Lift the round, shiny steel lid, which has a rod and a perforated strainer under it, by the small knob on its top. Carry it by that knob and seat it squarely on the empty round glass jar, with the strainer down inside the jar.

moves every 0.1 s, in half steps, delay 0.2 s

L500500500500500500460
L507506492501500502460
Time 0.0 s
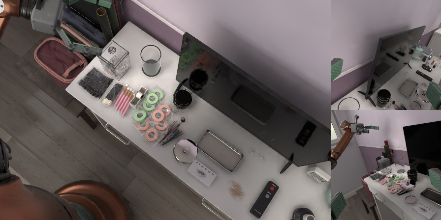C573 R538690203465515593594498535138e491721110 L466674360595529490489500401138e354717331

L516518480500500504460
L531536462500498509500
L545552445501498513500
L557564429501498518500
L561570420502498520460
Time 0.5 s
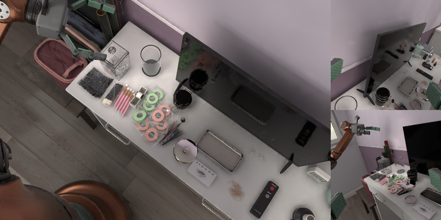C573 R538690203465515593594498535138e491721110 L470679355594533490490499401137e353717330

L565572416502498520460
L564572414502498520460
L564572414502498520460
L563572412502498520460
L564570409502498520460
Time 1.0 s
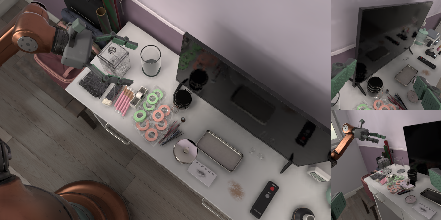C573 R538690203465515593594498535138e491721110 L482693340589545492492499400100e354714332

L564570409502498520462
L563568408501498522500
L561568409501496522500e605472565
L561566409501496522500
L560566407501498522500
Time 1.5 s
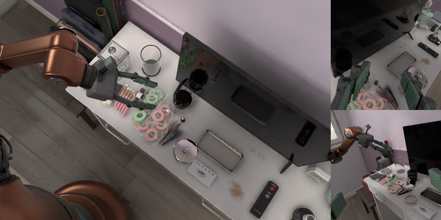C573 R538690203465515593594498535138e491721110 L496708321582557494494499400054e364709343

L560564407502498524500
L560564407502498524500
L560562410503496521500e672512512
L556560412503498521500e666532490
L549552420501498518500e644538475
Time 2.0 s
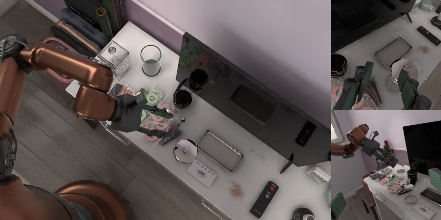C573 R538690203465515593594498535138e491721110 L509722302572569497496499400048e393705354

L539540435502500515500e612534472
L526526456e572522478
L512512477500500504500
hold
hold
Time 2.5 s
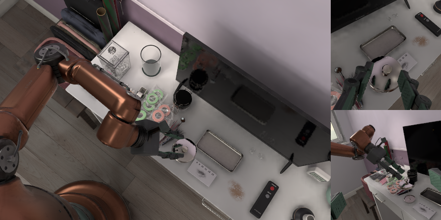C573 R538690203465515593594498535138e491721110 L517731288564577499498500400048e420711350

hold
L499510503
L498522508
L498532513
L497536515
L498532513
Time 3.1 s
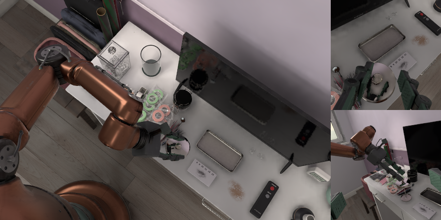C573 R538690203465515593594498535138e491721110 L518733289564577499498500400048e420713350

L499526510
hold
hold
hold
L500500500500500500460
